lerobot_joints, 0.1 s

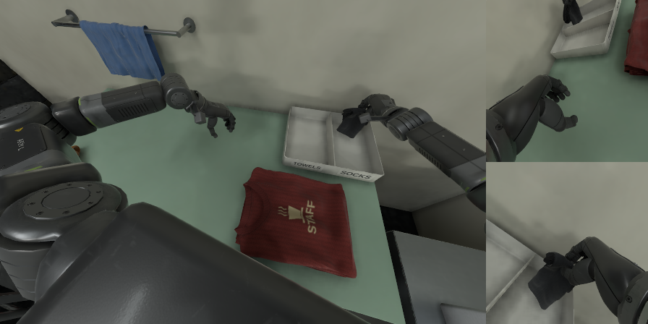R joints 78 30 -88 60 39 -18 46, 750 -159 140, 48 16 -86, 82 26 51, 4, tips 16 41 123, 19 61 126, 4 59 126, -12 54 122, -28 55 110. L joints 58 77 -62 117 77 -52 7, 432 298 132, 0 0 -100, -84 54 0, 46, tips 15 -16 124, 21 -77 125, 4 -77 125, -13 -78 121, -28 -80 109. Torso joints 300. Base. Head 26 54. Camera 75 33 578, 49 25 -83, 43 -90 -2
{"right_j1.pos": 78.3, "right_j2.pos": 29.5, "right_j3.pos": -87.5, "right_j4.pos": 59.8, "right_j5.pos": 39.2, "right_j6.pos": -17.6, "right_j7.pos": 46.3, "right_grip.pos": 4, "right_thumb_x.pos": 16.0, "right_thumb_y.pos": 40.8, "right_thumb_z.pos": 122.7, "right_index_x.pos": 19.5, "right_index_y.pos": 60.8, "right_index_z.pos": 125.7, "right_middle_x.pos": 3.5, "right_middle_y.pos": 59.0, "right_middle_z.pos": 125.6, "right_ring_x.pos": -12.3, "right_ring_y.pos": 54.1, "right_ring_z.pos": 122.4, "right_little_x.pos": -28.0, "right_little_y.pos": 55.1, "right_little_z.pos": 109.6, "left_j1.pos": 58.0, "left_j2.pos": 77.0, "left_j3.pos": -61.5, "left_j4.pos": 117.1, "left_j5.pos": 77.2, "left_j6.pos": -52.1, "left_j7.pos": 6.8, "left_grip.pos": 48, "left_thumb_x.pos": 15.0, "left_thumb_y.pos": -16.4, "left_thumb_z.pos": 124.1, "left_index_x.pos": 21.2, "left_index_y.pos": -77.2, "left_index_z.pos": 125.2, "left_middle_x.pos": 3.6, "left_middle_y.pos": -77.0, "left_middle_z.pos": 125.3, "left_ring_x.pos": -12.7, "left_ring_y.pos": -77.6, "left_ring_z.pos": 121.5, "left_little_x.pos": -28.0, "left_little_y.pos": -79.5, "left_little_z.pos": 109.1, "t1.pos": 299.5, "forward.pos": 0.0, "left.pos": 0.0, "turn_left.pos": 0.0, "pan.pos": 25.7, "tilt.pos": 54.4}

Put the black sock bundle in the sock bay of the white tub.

{"right_j1.pos": 72.5, "right_j2.pos": 29.2, "right_j3.pos": -82.4, "right_j4.pos": 58.9, "right_j5.pos": 31.3, "right_j6.pos": -15.2, "right_j7.pos": 48.2, "right_grip.pos": 0, "right_thumb_x.pos": 18.3, "right_thumb_y.pos": 64.9, "right_thumb_z.pos": 111.2, "right_index_x.pos": 20.0, "right_index_y.pos": 43.3, "right_index_z.pos": 119.1, "right_middle_x.pos": 4.0, "right_middle_y.pos": 50.6, "right_middle_z.pos": 122.1, "right_ring_x.pos": -12.6, "right_ring_y.pos": 53.5, "right_ring_z.pos": 121.8, "right_little_x.pos": -27.9, "right_little_y.pos": 55.1, "right_little_z.pos": 109.6, "left_j1.pos": 58.0, "left_j2.pos": 77.0, "left_j3.pos": -61.5, "left_j4.pos": 117.2, "left_j5.pos": 77.2, "left_j6.pos": -52.1, "left_j7.pos": 6.8, "left_grip.pos": 48, "left_thumb_x.pos": 15.1, "left_thumb_y.pos": -16.1, "left_thumb_z.pos": 124.1, "left_index_x.pos": 21.1, "left_index_y.pos": -76.5, "left_index_z.pos": 125.2, "left_middle_x.pos": 3.6, "left_middle_y.pos": -76.6, "left_middle_z.pos": 125.3, "left_ring_x.pos": -12.6, "left_ring_y.pos": -76.9, "left_ring_z.pos": 121.5, "left_little_x.pos": -27.9, "left_little_y.pos": -79.7, "left_little_z.pos": 109.1, "t1.pos": 299.5, "forward.pos": -0.1, "left.pos": 0.2, "turn_left.pos": 0.0, "pan.pos": 25.7, "tilt.pos": 54.4}
